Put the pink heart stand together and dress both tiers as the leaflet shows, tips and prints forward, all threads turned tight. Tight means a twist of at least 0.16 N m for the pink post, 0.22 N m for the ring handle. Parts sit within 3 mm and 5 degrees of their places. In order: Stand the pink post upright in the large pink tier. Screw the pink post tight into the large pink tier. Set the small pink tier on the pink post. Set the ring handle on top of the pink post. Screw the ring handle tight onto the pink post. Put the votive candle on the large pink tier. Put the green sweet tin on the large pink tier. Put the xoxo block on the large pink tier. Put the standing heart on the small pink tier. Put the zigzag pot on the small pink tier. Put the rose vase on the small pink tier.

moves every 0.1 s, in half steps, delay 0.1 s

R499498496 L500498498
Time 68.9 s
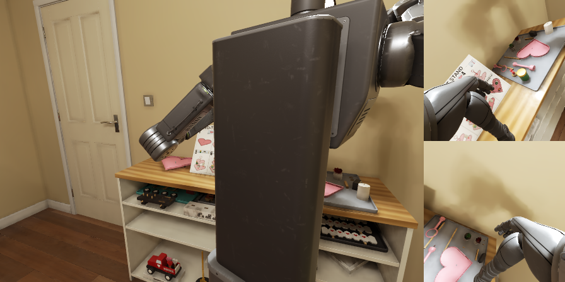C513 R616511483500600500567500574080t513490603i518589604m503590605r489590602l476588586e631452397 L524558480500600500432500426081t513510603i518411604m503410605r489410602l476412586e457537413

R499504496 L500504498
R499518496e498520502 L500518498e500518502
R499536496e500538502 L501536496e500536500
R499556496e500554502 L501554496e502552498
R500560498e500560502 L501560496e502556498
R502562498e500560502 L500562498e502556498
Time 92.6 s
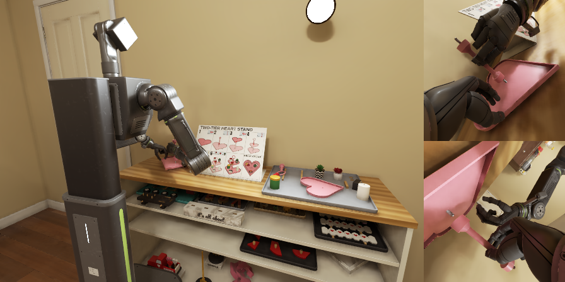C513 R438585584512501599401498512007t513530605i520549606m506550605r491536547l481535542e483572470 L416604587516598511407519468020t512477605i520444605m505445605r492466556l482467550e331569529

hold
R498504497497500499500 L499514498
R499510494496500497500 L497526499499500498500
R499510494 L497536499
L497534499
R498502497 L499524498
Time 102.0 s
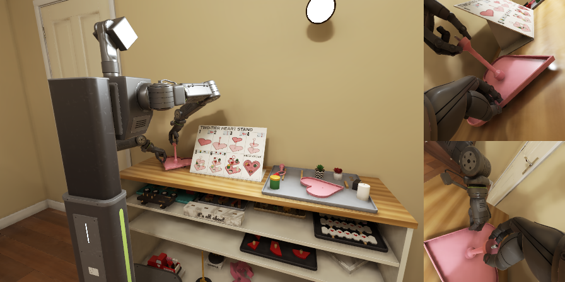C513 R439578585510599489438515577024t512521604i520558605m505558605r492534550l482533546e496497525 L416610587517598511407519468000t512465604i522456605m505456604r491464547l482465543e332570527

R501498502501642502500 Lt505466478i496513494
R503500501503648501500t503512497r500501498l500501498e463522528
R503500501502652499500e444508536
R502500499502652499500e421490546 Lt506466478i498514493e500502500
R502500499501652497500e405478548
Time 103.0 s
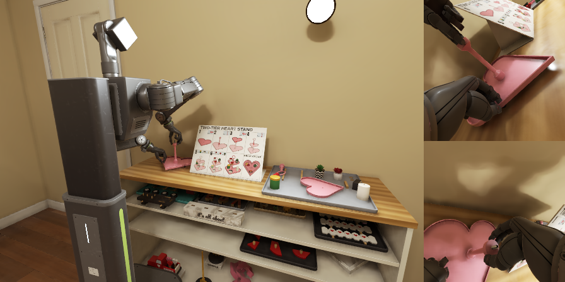C513 R439578585486599497596514524024t511520604i520556605m505557605r492536547l481535543e468492538 L416610587517598511407519468000t512465604i522456605m505456604r491464547l482465543e332570527

Rt499500500i500501500m500501500r500499501
R499498498498496501500t500499500i500502500m500502500r500499500e497502502
R499498498498430501500t501499500i500503500m500502500e526486493
R497498499498382501500t502498500i500503500m500502500
R496500497500358500500t501496500i500504500m500504500e565480480
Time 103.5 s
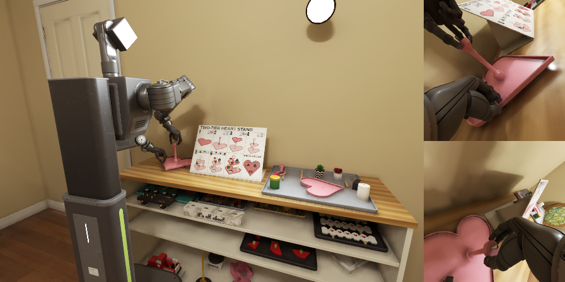C513 R439578586486599499599514506029t510518605i520559605m505559605r492535547l481535543e467490538 L416610588517598511407519468000t512465604i523456605m505456604r491464547l482465543e332570527

R496500497500350500500m500503500e595510473
R496498497500350500500t500498500i500503500r500500502l500499502e610526464
R497498499501350502500t501500500m500501500r500499505
R499498498501350502500r500499504l501498505
R497498499501348502500l500500503
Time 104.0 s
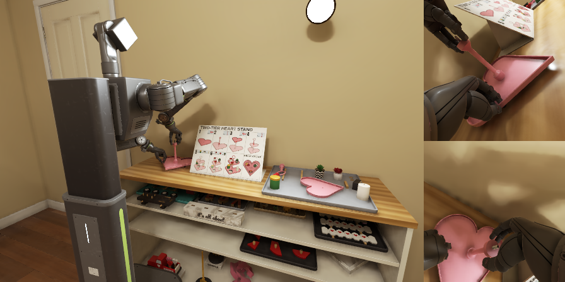C513 R438578585493599487546515587035t511515605i520563605m505563605r492534550l481534544e485492532 L416610587517598511407519468000t512465604i523456605m505456604r491464547l482465543e331571527

R498498497501348502500r500500502l500500502e563508465
R498498497501356502500l500500501 Lt506465478i494512494m498521485
R499498498504366503500r500500502l500500501
R498498501504372503500r500500503l501499503e532552484
R498498501502372503500r500500502e534594483 Li498514493m498521484
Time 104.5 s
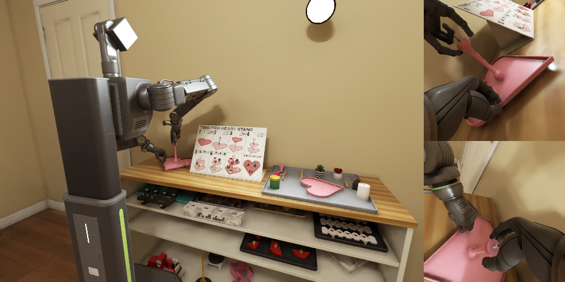C513 R438578584508599487451516586035t512515605i520563605m505563605r492534553l482533548e494494526 L416610587517598511407519468000t511465604i518455605m505456604r491464547l482465543e332570527

R500498500501368502500r500500502
R501498497499358503500
R500498496500362504500t501500500 Li501516492
R497498495500398504500
hold
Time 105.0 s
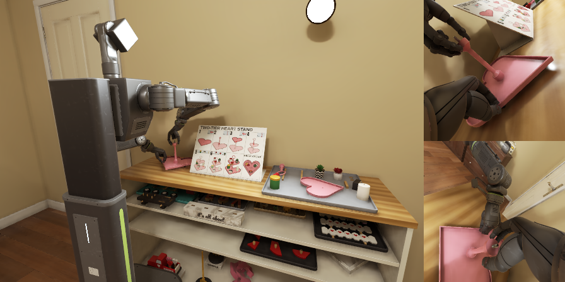C513 R439578585515599497402515514035t512515605i520563605m505563605r492534555l482533550e494512527 L416610587517598511407519468000t512465604i517456605m505456604r491464547l482465543e331571527

R498498497501478502500 Lt505465477i498512494
Lt504465477i497511495
hold
hold
R499500498500492500500t500501500
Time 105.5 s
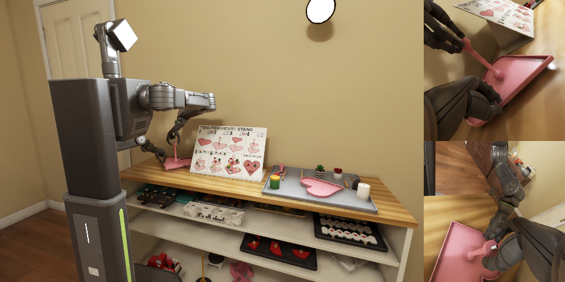C513 R438578585513599500401513498035t513515605i520563605m505563605r492534555l482533550e493513527 L416610587517598511407519468000t513465604i522456605m505456604r491464547l482465543e331571527

R501500497502454499500t500505500i500495500m500496500e469504519
R500500496502416499500e445502533
R500498496500420500500t500505500m500496500
R498498497500458500500t500505500i500496500m500496500e468492520
R499498498500528500500t500504499i499499500m500499500
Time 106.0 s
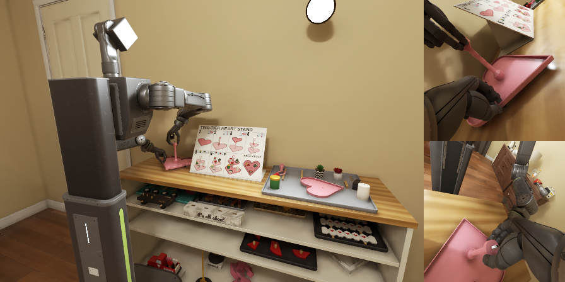C513 R438578585512599505409513461027t513519605i520558605m505559605r492534555l482533550e486513531 L416610587517598511407519468000t513465604i522456605m505456604r491464547l482465543e332570527

R500498500502586499500t500508498i499497499m500498499r500500498l500501498
R501498502500626500500t501512497i499496499m500496499l500500498
R501498502500642500500m500495498r500500497l501500498e557454466
R498498501501644502500i499494499m500494499l501500498
R498498501501640502500i499493498m500494498r500500498
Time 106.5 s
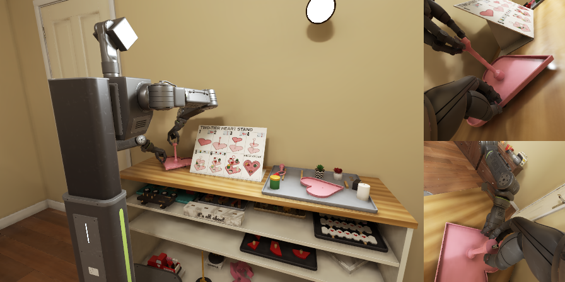C513 R439578585515599495407516534025t513521604i520558605m505559605r492534553l483533548e496506526 L416610587517598511407519468000t513465604i522456605m505456604r491464547l482465543e332570527

R499498498502632503500r500500498l500500498e503430496
R499498498502628503500t501511497r500500498l500500498e497458499
R499498498502630503500
R500498500501638502500i499494499r500500498l500500498
R501498502503644501500
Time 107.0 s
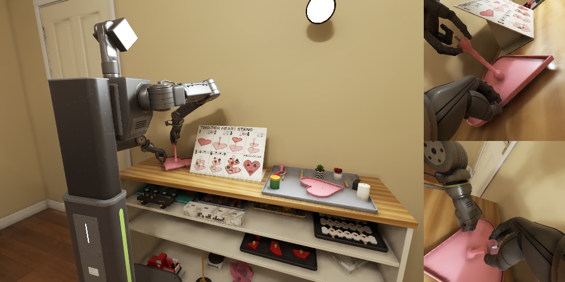C513 R439578585503599485479515597024t511521604i520558605m505559605r492533550l482533545e496497526 L416610587517598511407519468000t513465604i522456605m505456604r491464547l482465543e331571527

R501498502502650499500t504511498r500501498l500501498e450516534
R503498501502652499500e432502542
R502498499502652499500e410478548
R501498497501652497500e398470547
R503498496499652498500t503512497r499501499l500501500e389462543
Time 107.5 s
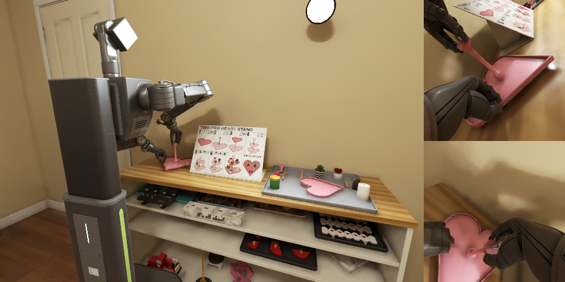C513 R439578585490599489564515575024t512520604i520557605m505558605r492534548l482534543e483496533 L416610587517598511407519468000t513465604i522456605m505456604r491464547l482465543e332571527

R503498496498652497500e382466538
R502498495499654498500e388482533
R500496496499636498500t502508498i499497499m500497499e408496524
R498496497499596498500t500502500i500499500m500499500
R499498498497534499500t500499500i500501500m500501500r501500500l500499500
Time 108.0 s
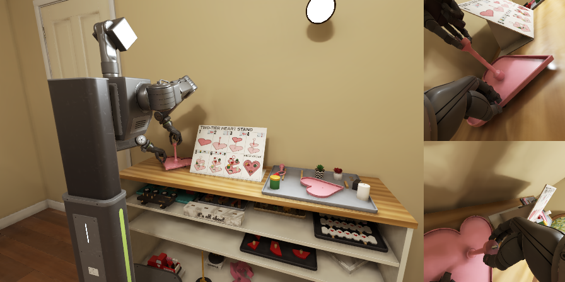C513 R439578585486599502599514491025t512519604i520557605m505558605r491535548l482535543e464492539 L416610587517598511407519468000t513465604i522456605m505456604r491464547l482465543e332570527

R499498498497462499500t500499500i500502500m500502500
R499498498500404500500t501498500i500503500m500502500
R499498498500368500500t500498500i500503500m500503500
R496498497500352500500t500497500i500503500e583494477
R496498497498348501500r500499501e609526469
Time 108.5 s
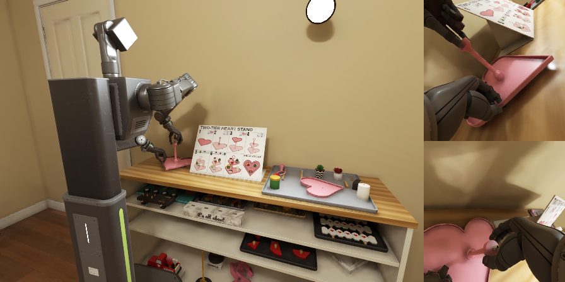C513 R439578586488599494589514544032t512517605i520561605m505561605r492535548l482534543e470488537 L416610587517598511407519468000t513465604i522456605m505456604r491464547l482465543e332570527

R496498497500348500500i500502500m500501500r500498502l500500502
R497498499501350502500r499499505l500499503
R499498498501350502500m500501500l501499505
R496498497501350502500r500500503e573510459
R498498497501352502500r500500502l500500503
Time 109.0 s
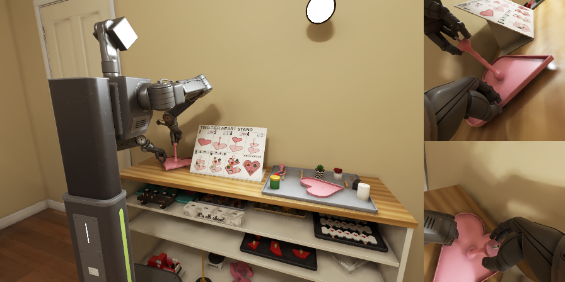C513 R438578585500599485506515599035t512515605i520563605m505563605r492534553l482533548e489491530 L416610587517598511407519468000t513465604i522456605m505456604r491464547l482465543e332570527

R499498498502360503500r500500502
R500498500502370503500l500500502e531528483
R499498503502374503500r500500502e536576482
R498498501502374503500 Lt503465477
R501498497501368502500
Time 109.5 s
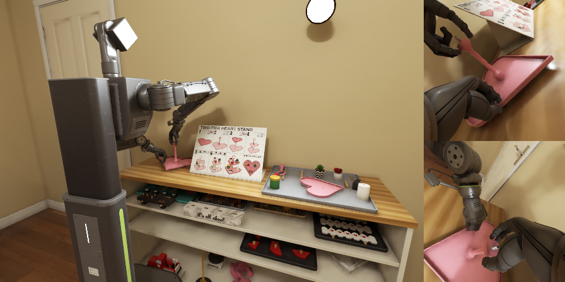C513 R438578585512599490425515565035t512515605i520563605m505563605r492534555l482533550e496500525 L416610587517598511407519468000t513465604i522456605m505456604r491464547l482465543e332570527

R502498495501358502500
R499498494501352502500t501506500i500496500m500496500
R497500495500348504500e430550539
R497500495500372504500i500496500m500496500e428522542
R498498497499418503500t500504500i500496500m500496500
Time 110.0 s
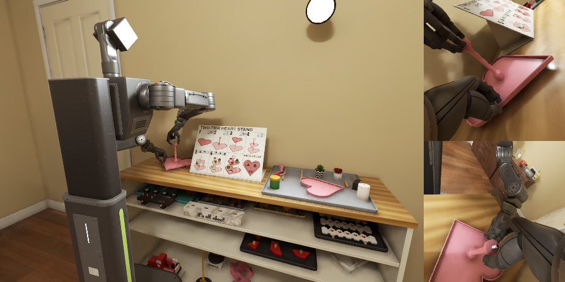C513 R439578585513599503404514474027t513519605i520559605m505560605r492534555l482533550e489513530 L416610587517598511407519468000t513465604i522456605m505456604r491464547l482465543e332570527

R499498498500488500500t500503499i500499500m500499500e485488510
R500498500501558497500t500508498i499498499m500498499r500500499l500500499
R501498502501610497500t500512497i499496499m500497499r500500497l501500498
R500500500502636499500m500496498
R500498500501644502500t501512497i499495499m500495498l501500498
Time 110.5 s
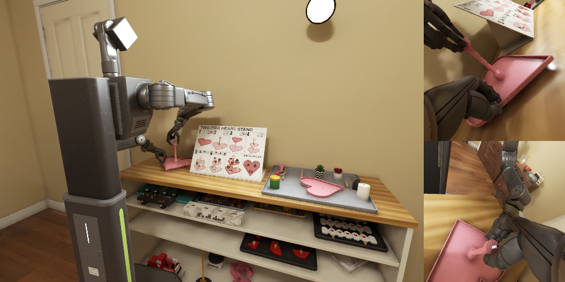C513 R439578585515599499401515505025t513521604i520558605m505559605r492534553l483533549e493509528 L416610587517598511407519468000t513465604i522456605m505456604r491464547l482465543e332570527

R498498501501640502500i499494499m500494499r500500498l500500498e525426484
R498498501501634502500r500500498l500500498e504416495
R500498500501630502500r500500498l500500498e499444498
R499498498501628502500e502494499
R500498500501634502500t502511498r500500498l500500498
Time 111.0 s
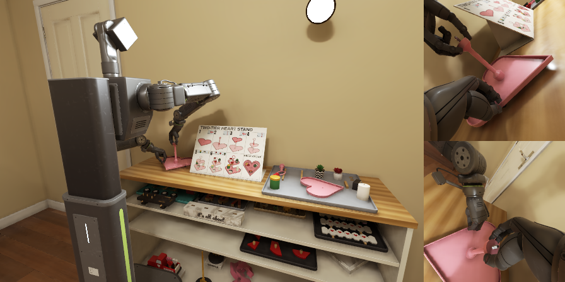C513 R438578585509599487445515582024t512521604i520558605m506559605r492533551l482533546e496498525 L416610587517598511407519468000t513465604i522456605m505456604r491464547l482465543e332570527

R503498501503642501500
R503498501503648501500e463524528
R503498501502652499500m499494498r500501498l500501499e445510537 Le503500501
R502500499502652499500e419482547
R502498499501652497500e398462552
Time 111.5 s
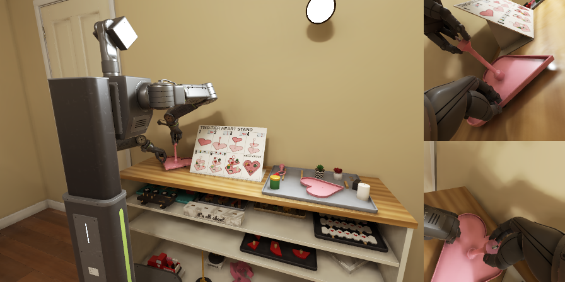C513 R438578585493599486538515591024t513521605i520557605m505558605r492534548l482534544e490501530 L416610587517598511407519468000t513465604i522456605m505456604r491464547l482465543e332570527

R503498496500652496500e380444551
R503498496498652497500e376450544
R503498496498652497500t503512497r499501499l500501499e384468535
R502498495499650498500t502510498i500496499m500496499e398490527
R500498496499618498500t501504499i500499499m500498499r500501500e423500518
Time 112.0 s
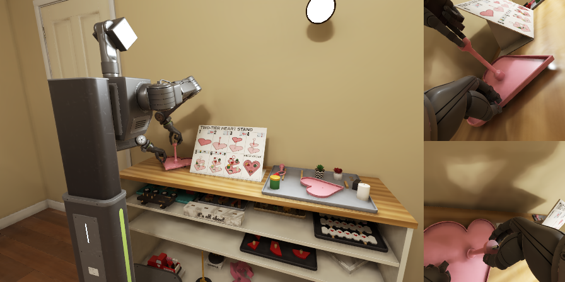C513 R439578585486599500599514504025t513520605i520557605m505558605r491535547l482535543e468492538 L416610587517598511407519468000t513465604i522456605m505456604r491464547l482465543e332570527

Rt499500500i500501500m500501500r501499501l500499501
R499498498500496500500t500499500i500502500m500502500l500499501e497502502
R499498498500430500500t500498500i500502500m500502500e527484492
R499498498500382500500t501498500i500503500m500502500
R499498498498358501500t500496500i500504500m500503500e566478479
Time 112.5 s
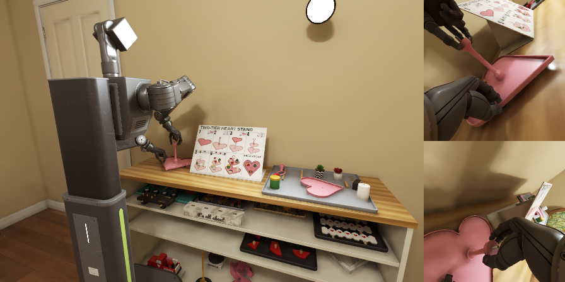C513 R439578586486599498598514515029t512518605i520560605m505560605r492534548l482534544e466490538 L416610587517598511407519468000t513465604i522456605m505456604r491464547l482465543e332570527

R498500497498350501500m500502500r500500501l501500501e596508472
R497498499500348500500l501499502e611530466
R497498499501350502500t500499500r499501504l500499503
R497498499503352501500m501501500r499500504e584510462
R499498498503386501500l500500503
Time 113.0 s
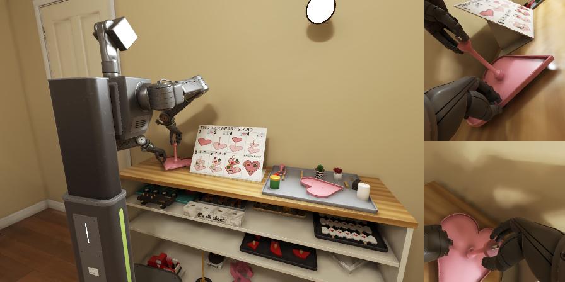C513 R438578585495599486537515592035t512515605i520563605m505562605r492534551l482533547e485492532 L416610587517598511407519468000t513465604i522456605m505456604r491464547l482465543e332570527

R499498498503432501500t500501499
Rr500500502l500500502
Rt500501500
Rr500500502l500500501
Rl501500501
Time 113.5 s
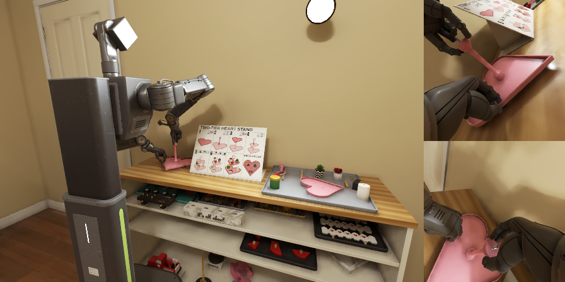C513 R438578585499599486508514599034t512516604i520563605m506563605r492534555l482533549e489491529 L416610587517598511407519468000t513465604i522456605m505456604r491464547l482465543e332570527

R501500497500482500500
R498500497500440500500e526514485
R498500497500400500500
R498498497500378500500
R499498498501374502500e526524485
R498496501503374501500e532570484
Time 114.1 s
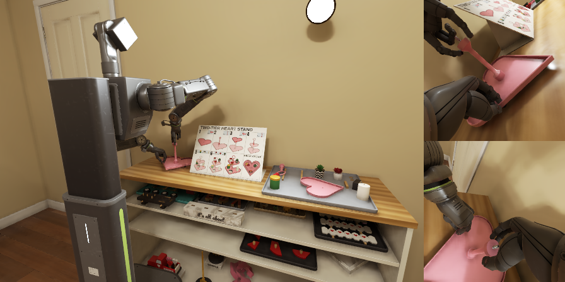C513 R438579585506599486459515590034t512516605i520563605m506563605r492534555l482533550e494493527 L416610587517598511407519468000t513465604i522456605m505456604r491464547l482465543e332570527

R497498499502372503500
R501498497502366503500
R502500495499358503500
R499498494502352503500t500505500i500496500m500495500
R497498495500348504500
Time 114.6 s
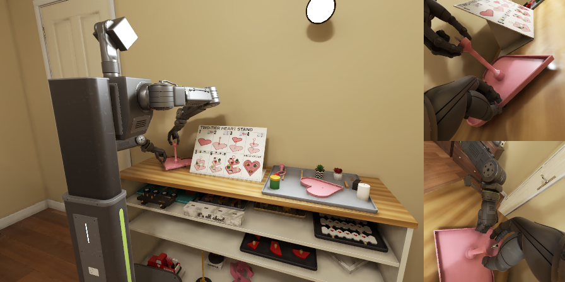C513 R439578585515599497402515514033t513517605i520562605m506562605r492534555l482533550e494510527 L416610587517598511407519468000t513465604i522456605m505456604r491464547l482465543e332570527

R497498495500372504500t500505500e428520540
R497498495501418502500t500504500i500496500
R498498497500488500500t500501500i500498500m499500500e489484509
R500500500501558497500t500506499i500499500m500498500
R501500502501610497500t500510497i499498499m500496499r500500498l500500498
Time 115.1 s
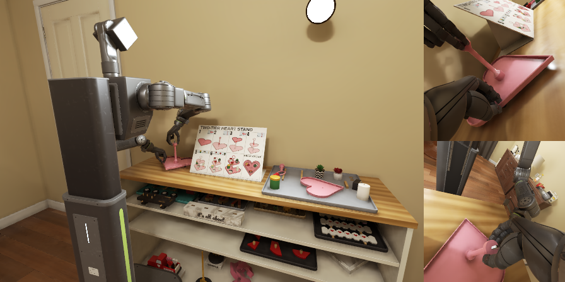C513 R438578585512599504407513465027t513519605i520558605m505559605r492534555l482533550e488512531 L416610587517598511407519468000t513465604i522456605m505456604r491464547l482465543e332570527

R501500502502636499500t501514496i499497499m500495498
R500498500501644502500t502512497i499496499r500500497
R498496501501640502500i499494499m500493498l501500498e525424484
R497498499501634502500r500500498e504418495
R497498499499630503500r500500498l501500498e501446497
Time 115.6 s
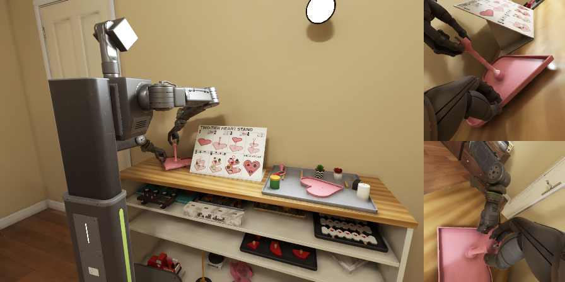C513 R439579585513599491420515559024t513521604i520558605m505558605r492534552l483533547e496501526 L416610587517598511407519468000t513465604i522456605m505456604r491464547l482465543e332570527

R499498498502628503500e502496499
R500498500501634502500t502512497m500494498r500500498l500500498
R503498501503642501500
R501498502502648499500e463524528
R501498502502652499500t504512497r500501498l500501499e445512537
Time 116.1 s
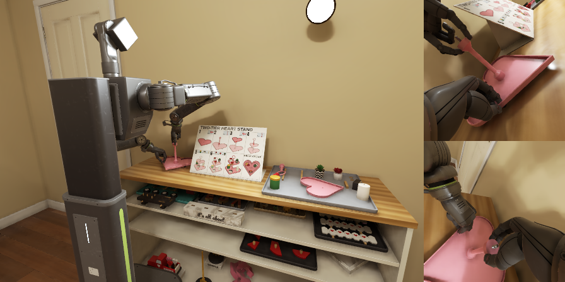C513 R439579585501599485488515598024t512521604i520558605m506558605r492534550l482533545e495501527 L416610587517598511407519468000t513465604i522456605m505456604r491464547l482465543e332570527

R500498500502652499500e419484547 Le500500500
R502498499501652497500e398460552
R501498497501652497500e382448552
R503496496498652497500m499495499r500501499l500501499e376448544
R503496496498652497500e382466535
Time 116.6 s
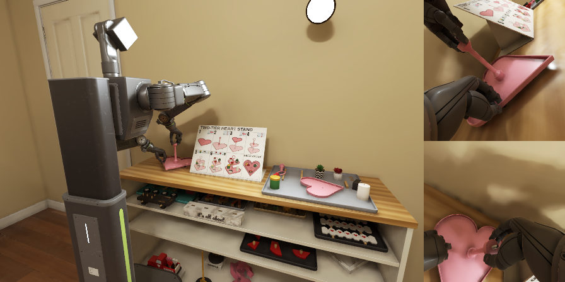C513 R439579585488599491578515560024t512521604i520558605m505558605r492535548l482534544e477495536 L416610587517598511407519468000t513465604i522456605m505456604r491464547l482465543e332570527

R501496497498650497500t503511498i500496499e395486526
R501496497499618498500t501505499i500498499m500498499e419498520 Lt503465477i495513494m497521483
Rt499500500i500501500m501501500r500499501l500499501
R499498498500498500500t500499500i500502500m501502500e496498500
R499498498500430500500t501499500i500502500m501502500
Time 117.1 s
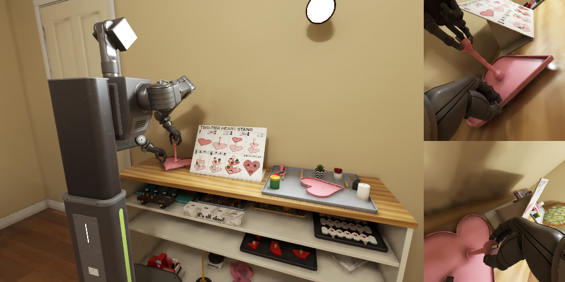C513 R439579586486599502598514487027t511519605i520558605m505559605r492535548l482534544e463492539 L416610588517598511407519468000t513465604i522456605m506456604r491464547l482465543e332570527

R499498498498382501500t501498500i500503500m500503500
R499498498498358501500t501497500m500503500e567482481
R498500497498350501500e595508473
R496498497500348500500r500500501l500500501e610524464
R497498499503350501500i500501501l501499503
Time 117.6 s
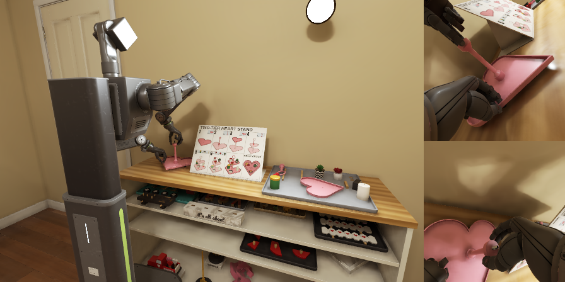C513 R439579585489599490578515561033t512516605i520561605m505562605r492534548l482534544e477490535 L416610587517598511407519467000t513465604i522456605m506456604r491464547l482465543e332570527

R497498499503350501500m500501500r500501504l500500503
R496498497501350502500i500501500r500500504l500500502
R498498497501348502500i500501500l500500501e563508465
R498498497501356502500l500500501
R499498498502366503500r499500502
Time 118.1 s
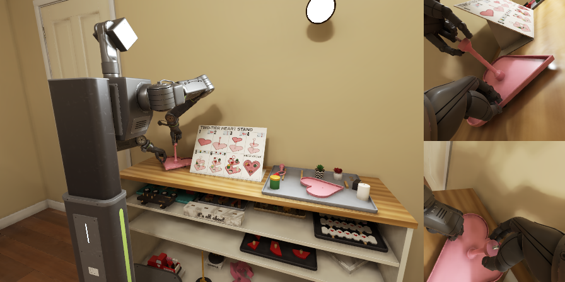C513 R438579585503599485486516598035t512516605i520563605m505563605r492534553l482533547e492492528 L416610587517598511407519467000t513465604i522456605m506456604r491464547l482465543e332570527

R498498501504374503500l500500501e532552484
R498498501502374503500l501499502e536594482
R499498498501370502500r500500501
R503498496499362503500l500500501
R500498496500354504500t500503500i500497500m500497500l500500501
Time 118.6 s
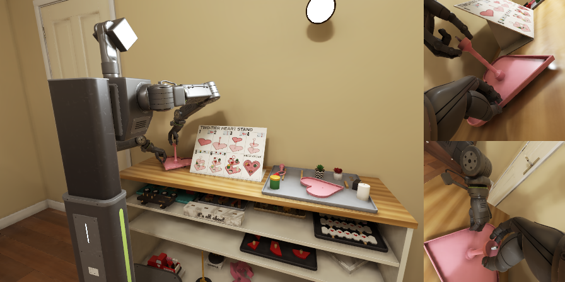C513 R438578585513599492415516550035t512515605i520563605m505563605r491534555l482533549e497506525 L416610587517598511407519467000t513465604i522456605m506456604r491464547l482465543e331571527

R499498494500350504500t500505500i500495500m500495500e440556536
R497500495500356504500t500505500i500495500e423530543
R497498495502396503500t500505500i500495500m500495500
R498498497501450502500t500502500i500498500m500499500e464494522
R499498498502524499500t500507498i500497499m500498499r500500499l500500499
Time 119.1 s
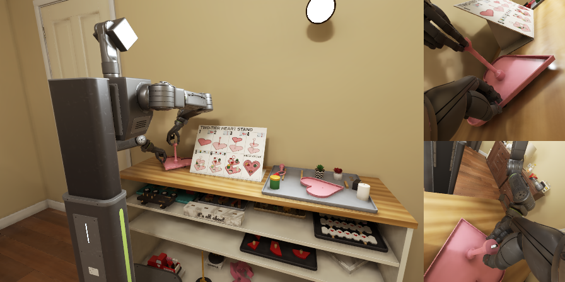C513 R438578585512599505408513464026t513519605i520558606m505558605r491534555l482533550e486513531 L416610587517598511407519468000t513465604i522456605m506456604r491464547l482465543e332570527

R501500502501586497500t500512497i499496499m500497499r500500497l501500498
R501500502499626498500t500512497i499495499 Li494514493m497520484
R501498502500642500500t501512497i499493498m500494498l501501498
R500498500501642502500r500500498l501500498e539434476 Le503498501
R500498500501638502500t502511497r500500498 Lt505465477i498513494m497521483
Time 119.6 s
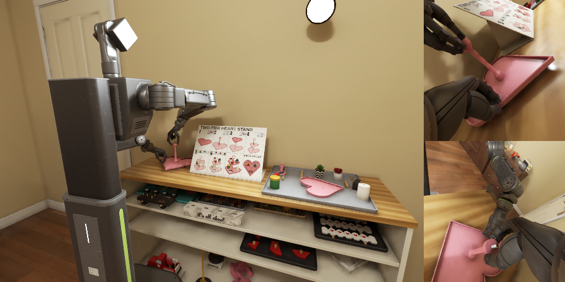C513 R439579585515599496404515525024t512521604i520558605m505558605r492534552l483533548e496506526 L416610587517598511407519468000t511465604i518456605m505456604r491464547l482465543e331570527

R499498498501632502500r500500498l500500498e503428496
R499498498501628502500e503470496
R499498498501630502500t503511498r500500498l500500498e503510498
R500498500503636501500
R503498501503644501500
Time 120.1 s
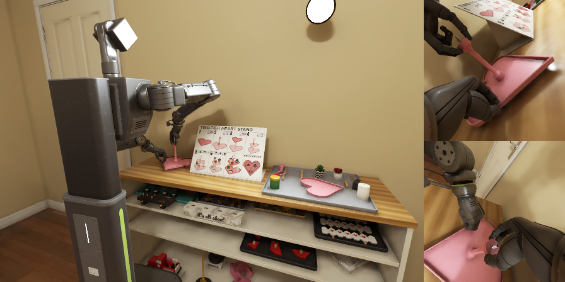C513 R438579585506599486460516591024t511521604i520558605m506558605r492534550l482533545e496500525 L416610587517598511407519468000t511465603i516456605m505456604r491464547l482465543e331570527

R503498501502650499500r500501498l500501499e450516534
R502498499502652499500e432492542
R502498499501652497500e407468551
R501498497501652497500t504512497i499494499r500501499l500501499e389452552 Li501512495m497522483
R501498497500652496500e380454548
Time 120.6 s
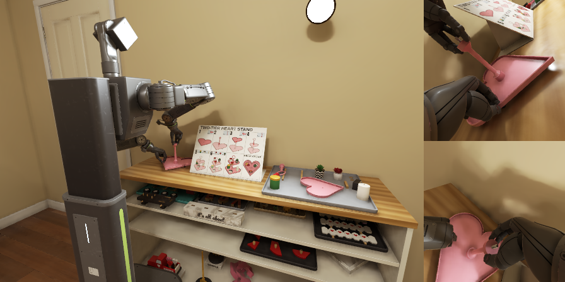C513 R439579585490599488556516581024t512521604i520558605m506558605r492535548l482534544e484498533 L416610587517598511407519468000t511465603i516456605m505456604r491464547l482465543e332570527

R503498496500652496500e380458539
R503498496498652497500e388480533
R501496497499636498500t502508498i499497499m500497499e407488522
R499496498499596498500t500502500i500499500m500499500
R499496498499552498500t500499500i500501500m500501500
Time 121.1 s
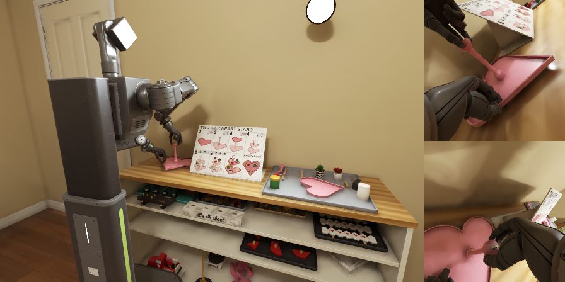C513 R439579585485599501599515497025t511520604i520557605m505557605r492536547l482535543e464492539 L416610587517598511407519468000t512465604i522456605m506456604r491464547l482465543e332570527

R499498498i500502500m500502500
Rt501498500i500503500m500502500
Rt501498500i500503500m500503500
Rt501497500i500504500m500503500
Rr500500501l500499502
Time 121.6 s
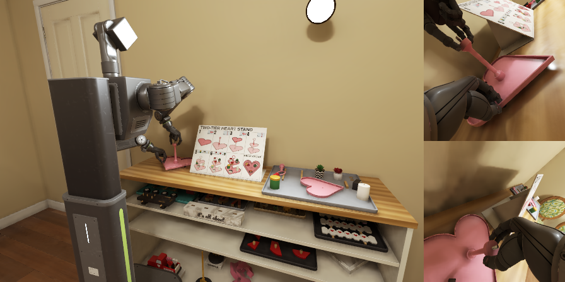C513 R439579585486599502597514482031t512517605i520560605m506561605r492536547l482535543e463493539 L416610587517598511407519467000t512465604i522456605m506456604r491464547l482465543e332570527

Rr500499503l500499503
Rm500501500r500497504l501498503
Rr500499505l501499504
R501500497l500500503
Rr500501503l500500503 Li494513494
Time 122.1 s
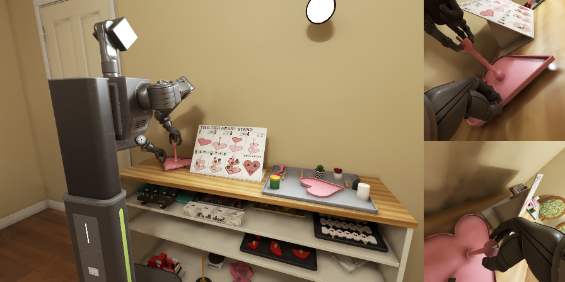C513 R439579585486599502597514482035t512515605i520563605m506563605r492534552l482533547e463493539 L416610587517598511407519467000t512465604i522456605m506456604r491464547l482465543e332570527

Rr500500502
hold
Rr500500501l500500501 Lt506465477i501512495
R501498497r500500501
R501498497500498500500
R501498497500464500500
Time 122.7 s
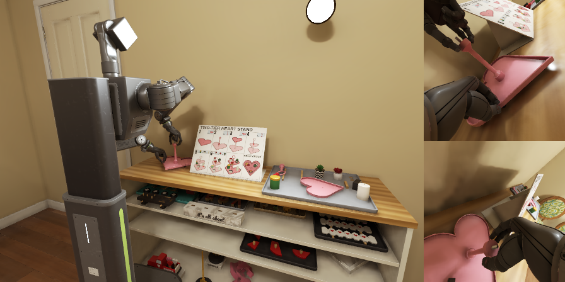C513 R439579585486599502597514482035t512515605i520563605m506563605r492534555l482533550e463493539 L416610587517598511407519468000t512465604i517455605m505456604r491464547l482465543e332570527

R502500499501418502500
R500500500501378502500
R500498500500358500500e571482479
R497498499500350500500e599516472
R497498499500350500500e613532465
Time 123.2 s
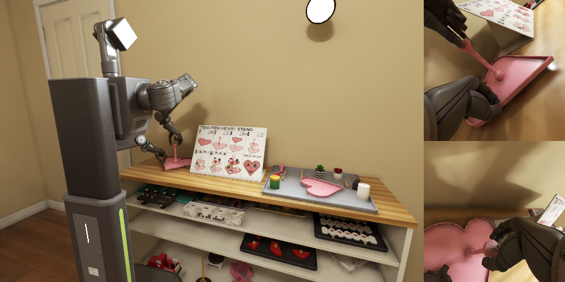C513 R439579585487599493589514544035t512515605i520563605m506563605r492534555l482533550e473489536 L416610587517598511407519468000t512465604i517455605m506456604r491464547l482465543e331570527

R500498500501350502500
R500498500503350501500e589504458
R499498498502348503500e576506460
R498498497501348502500
R498498497501356502500
